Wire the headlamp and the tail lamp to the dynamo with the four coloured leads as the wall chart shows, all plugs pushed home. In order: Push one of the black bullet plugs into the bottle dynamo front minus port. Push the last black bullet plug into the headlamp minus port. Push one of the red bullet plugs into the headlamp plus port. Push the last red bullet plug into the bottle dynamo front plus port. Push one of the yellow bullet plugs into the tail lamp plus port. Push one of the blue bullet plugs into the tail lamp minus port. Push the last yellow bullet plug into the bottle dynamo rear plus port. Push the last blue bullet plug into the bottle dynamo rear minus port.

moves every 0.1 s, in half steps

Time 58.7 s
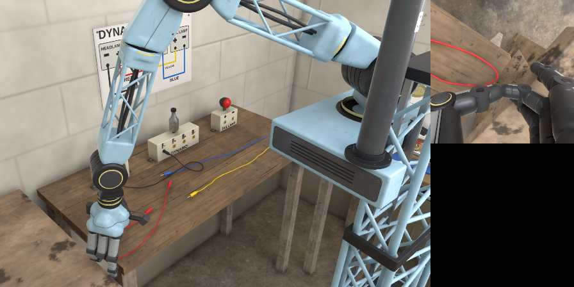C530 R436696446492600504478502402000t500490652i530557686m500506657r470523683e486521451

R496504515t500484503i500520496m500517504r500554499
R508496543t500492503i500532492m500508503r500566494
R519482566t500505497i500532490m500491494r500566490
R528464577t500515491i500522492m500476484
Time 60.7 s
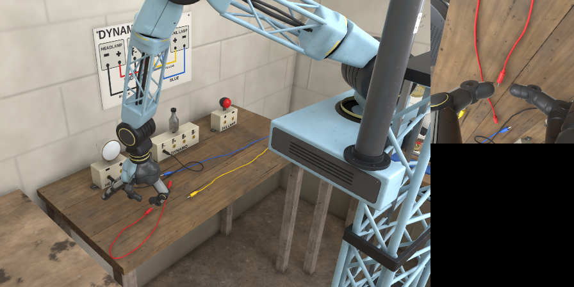C530 R450694497502599511405499531022t500476658i530625657m500522660r470623658e485519462

R503516504500516500500t500501500e493518491
R502506502
hold
R500500500
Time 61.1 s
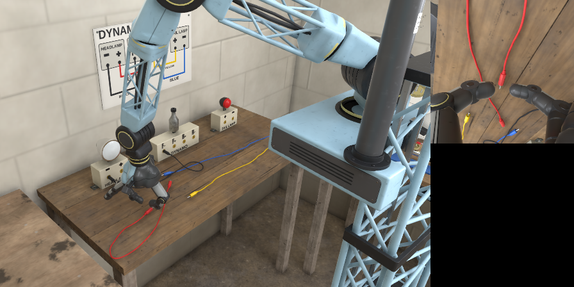C530 R451696498503599511407499538022t500476658i530625657m500522660r470625657e484521461

R500500500500500502500
R500504500500504502500
R502512502500508500500
R502522502500516500500
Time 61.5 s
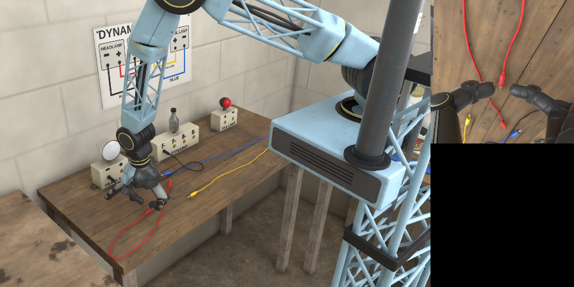C530 R451698498503599511409498542022t500476658i530625657m500522660r470625657e484522461

R500532502500524500500
R500536502500520500500
R500534502500510500500
R502528502
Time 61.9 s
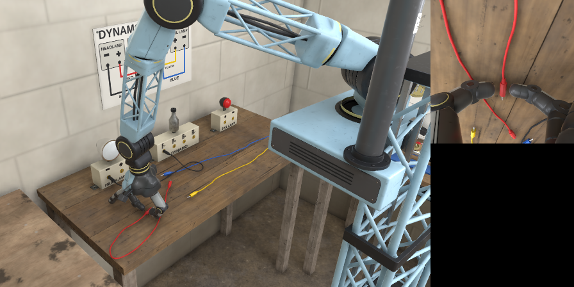C530 R451705498505599511415499553022t500476658i530625657m500522660r470625657e481529461

R500518500
R500510500
hold
hold
Rt500501500m500498500
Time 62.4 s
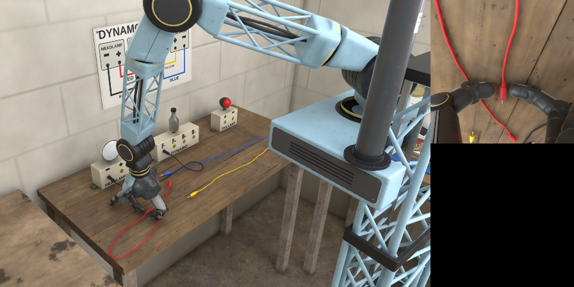C530 R451707498505599511415498552021t500477657i530625657m500521660r470625657e480531461

Rt500504500m500495500
hold
Rm500495501
Rt500503501m500496501
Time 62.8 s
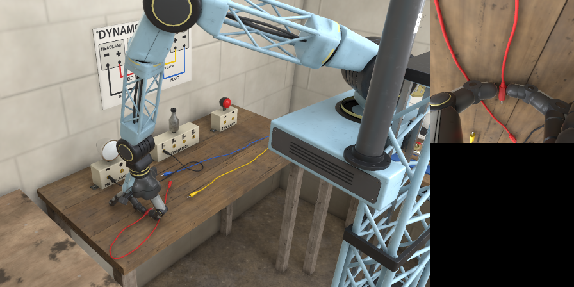C530 R451707498505599511415498552013t500480657i530625657m500517660r470625657e480531461

Rt500503501m500496501
Rm500495500
Rt500503500m500495500
Rt500499500m500499500
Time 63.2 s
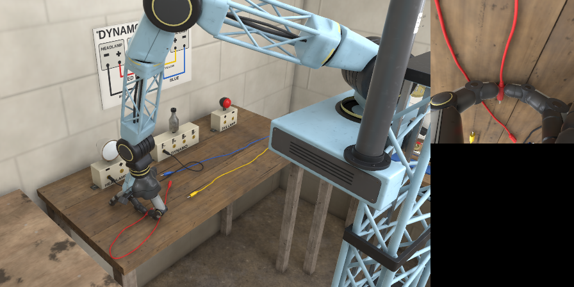C530 R451707498505599511415498552006t500482658i530625657m500512660r470625657e480531461

Rt500506496i500496504m500489493r500496504
Rt500513492i500493506m500479485r500493506
Rt500517489i500493506m500473480r500493506
R500496500i500492506m500475483r500492506
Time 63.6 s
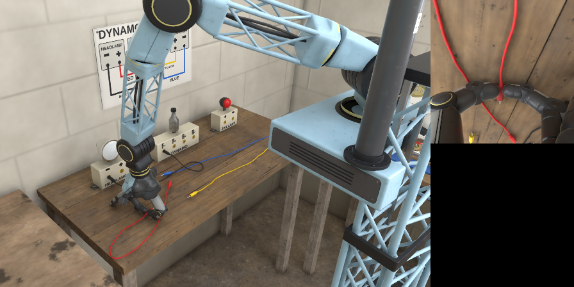C530 R451707498504599511415498552003t500484656i530621660m500510658r470618662e480531462

R500478502t500517490i500492506m500474482r500492506
R499458506500494502500i500492506r500492506
R496444515505472509500i500492505r500492505
R495444523510450517500i500492505r500492505
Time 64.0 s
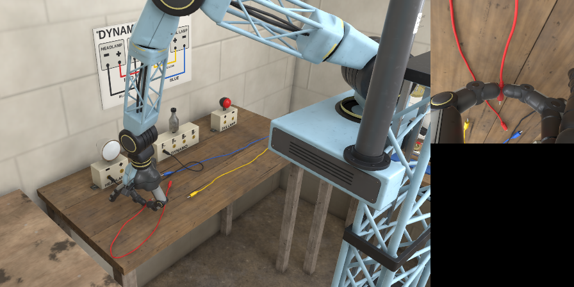C530 R450698500497599514409492540003t500484656i530611667m500511659r470608669e483524463

R494456531513442520500i500492505r500492505
R493468535509442523500i500492505r500492504
R491478536505446522500i500492505r500494503
R491484536503452522500i500492504r500496502e520482616
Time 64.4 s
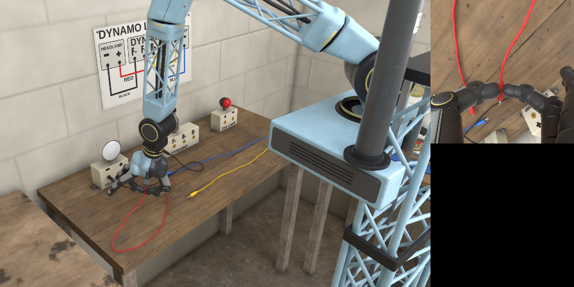C530 R447691508475596515403475498003t500484656i530602673m500511659r470600674e488513483

R490490534501454522500i500493504r500495502e518494605
R492496531499454520500e519506608
R495502535496456519500i500496502e523510614
R497504537494458519500e525516612
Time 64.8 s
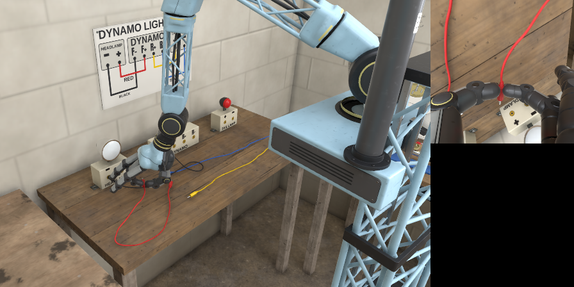C530 R445690514458591503414462467003t500484656i530596676m500511659r470595676e492513503

R496506533492458517500e525524608
R496510531490460515500e524530602
R496514531490462515500e528536601
R498518529490464513500e537540610
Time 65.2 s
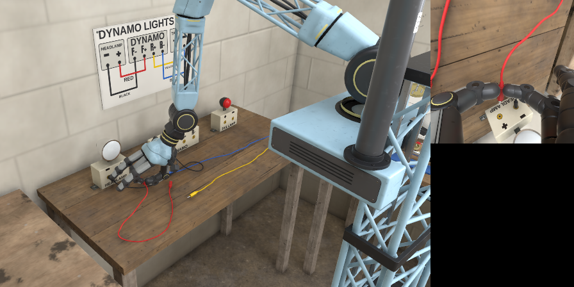C530 R444692520450585485432450446003t500484656i530594677m500511659r470595676e497518523

R496520527490466513500e541546612
R495524525489466512500e543552607
R493524523489468510500e531554583
R493526521491478507500e512546547
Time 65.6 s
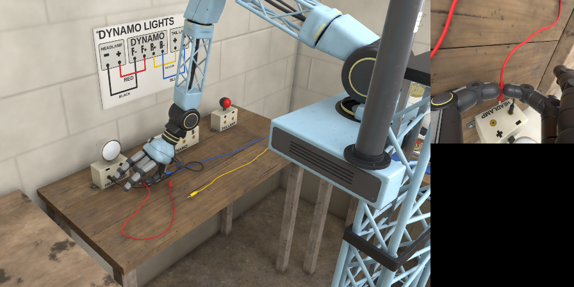C530 R442696524449579467451441435003t500484656i530594677m500511659r470595676e504528543

R492528517494490503500
R493520511
hold
hold
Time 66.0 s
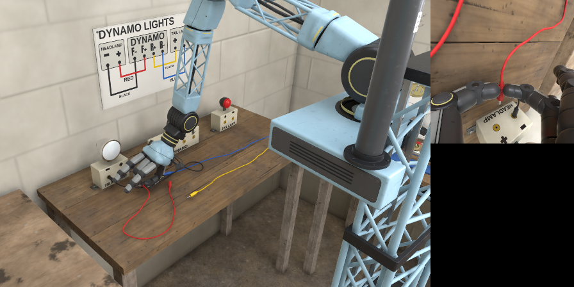C530 R441699526449578464453440435003t500484656i530594677m500511659r470595676e504533546

hold
hold
hold
hold
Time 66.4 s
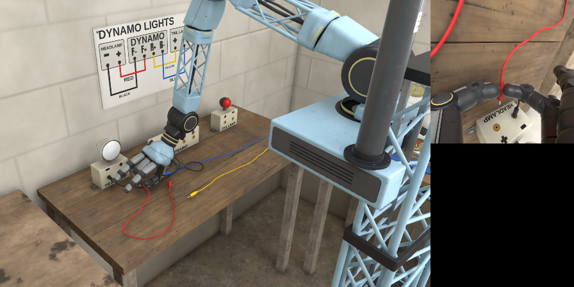C530 R441699526449578465453440435003t500484656i530594677m500511659r470595676e504533546

hold
R480498517500496500500
R462496533500494498500
R457498542
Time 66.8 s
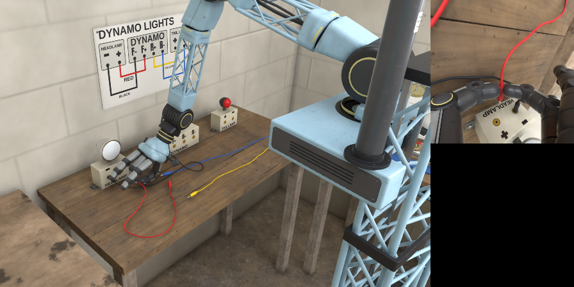C530 R435699531451579463454440434003t500484656i530594677m500511659r470595676e504534546

R459498538
R462498533
R468498529
R477500521
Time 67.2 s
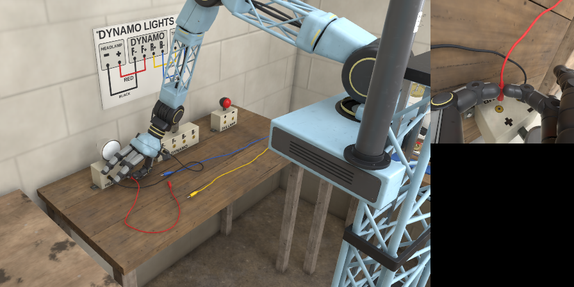C530 R429698537451579463454440434003t500484656i530594677m500511659r470595676e501537544

R486500514
R491498511
R491498509
R491498509
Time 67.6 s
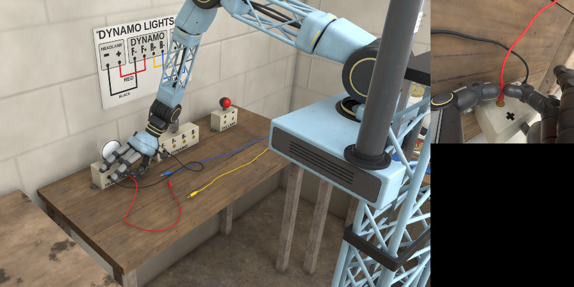C530 R426698539451579463454440434003t500485656i530594677m500511659r470595676e500538543

R493498511
R493498511
R491498509
hold
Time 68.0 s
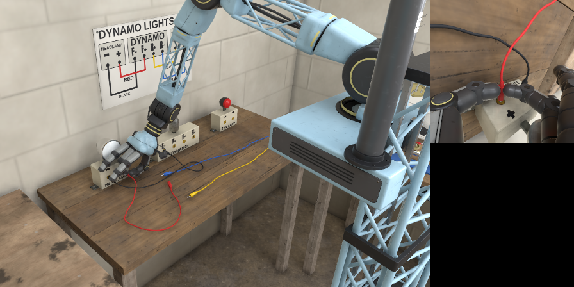C530 R425698540451579463454440434003t500485656i530594677m500511659r470595676e500538543

hold
Rt500512493m500479487
R497500506t500504498m500492496
R499500504t500499500m500499500
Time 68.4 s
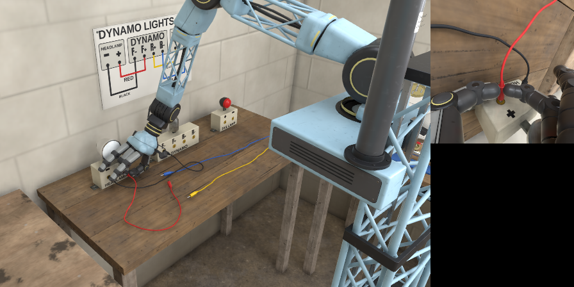C530 R425698540451579463454440434004t500485657i530594677m500512660r470595676e500538543

Rm500501500
R498502502503502506500t500499500
R498502498508506513500t500498500m500500499
R497502496510508517500t500496500m500502499
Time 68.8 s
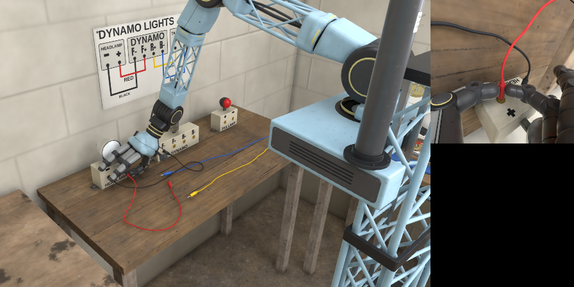C530 R424698541445577468456440433007t500483656i530594677m500513659r470595676e502538546

R495504493511510519500t500495500m500503500
R495504491510508517500t500495500m500503500
R497502494510508515500t500498500e500506502
R500500500508506511500i500502499r500502499
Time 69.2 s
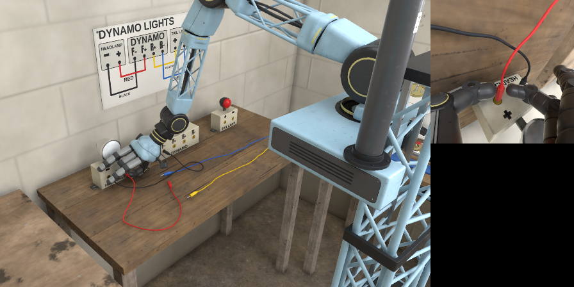C530 R423699540435572477458440431014t500479656i530594677m500516659r470595676e505539550

hold
R502500502t500501501i500515492m500501501r500515492
Ri500517491r500520488
Ri500526482m500500501r500526483
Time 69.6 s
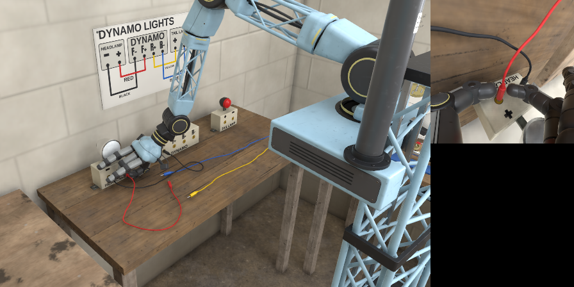C530 R424699540434572478459440431014t500479657i530609669m500517660r470611667e505540550

Rt500504501m500496500
Rt500505501i500512490m500495500
Rm500495500
Rt500501499m500497498
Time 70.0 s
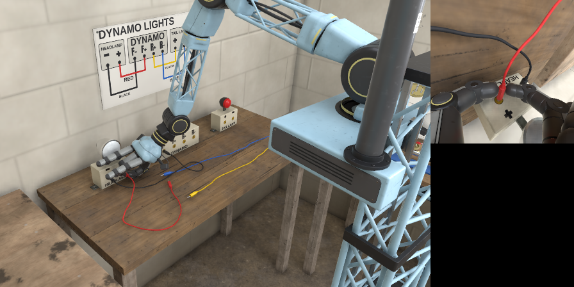C530 R424699540434572478459440431009t500482658i530624657m500514661r470623658e505540550

Rt500507495i500496504m500486491r500499501
Rt500514490i500493506m500476483r500495504
Rt500517489m500473481r500491507
Ri500492506r500491507
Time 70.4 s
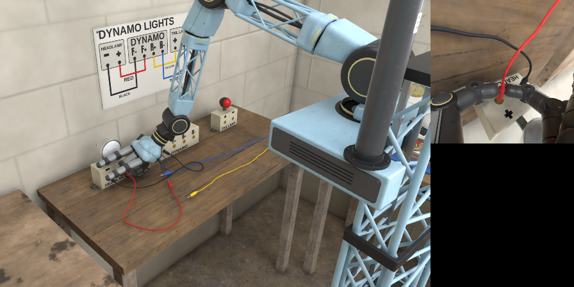C530 R423699540434572478459440431005t500484656i530618663m500512659r470617664e505540550

R496500503t500517490i500492506m500473482r500492506
R493498505i500492506r500492505
R489498510i500492505r500492505
R486498514i500492505r500492505
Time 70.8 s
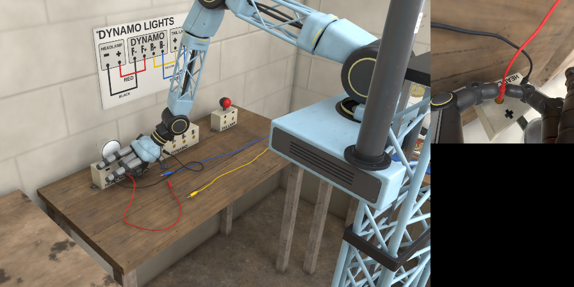C530 R423699540434572478459440431005t500484656i530608670m500512659r470607670e505540550

R484498516i500492505r500492505
R480496517t500516491i500492505r500493504
R484498514
hold
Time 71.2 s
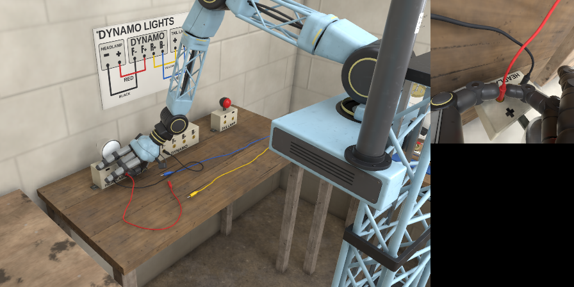C530 R422699541434572478459440431004t500484655i530600675m500512658r470600674e505541550

R493498507i500499500r500498501
R500498500
R502498500
Ri500498501r500498500
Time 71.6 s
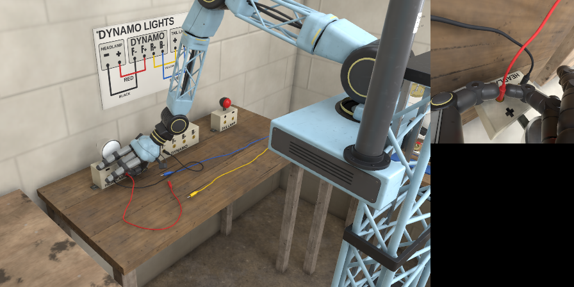C530 R422699541434571478459440431005t500484656i530599675m500512659r470598675e505540550

hold
R500500500i500497501r500498501
hold
Rt500514492m500476484r500498501
Rt500506497i500501500m500489494r500499500
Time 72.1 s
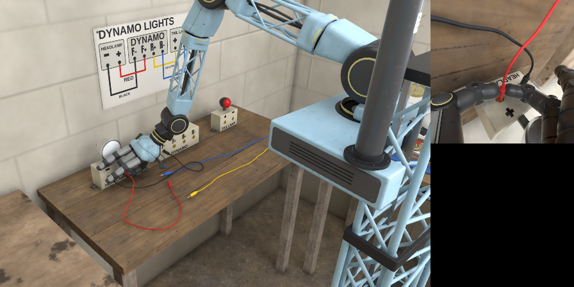C530 R422699541434572478459440431005t500484656i530596676m500512659r470595676e505540550

R502498498t500499500m500499500r500501499
Ri500501500m500499500
R504498497m500500499
Rt500500499m500500499
